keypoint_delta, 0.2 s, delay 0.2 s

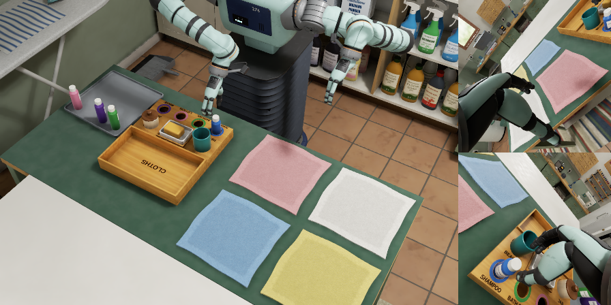R -70 1186 1267, 0 100 0, -52 0 -86, 46, tips 13 10 104, 18 68 105, 3 68 106. L 314 1098 1244, 0 100 0, 53 0 85, 81, tips 13 10 103, 18 -89 104, 3 -89 105. Base. Camera 1333, -1 74 67, 100 2 0

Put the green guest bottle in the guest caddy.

R445499509503500505498500497t500500500i500500500m500500500 L500500500 B500500500
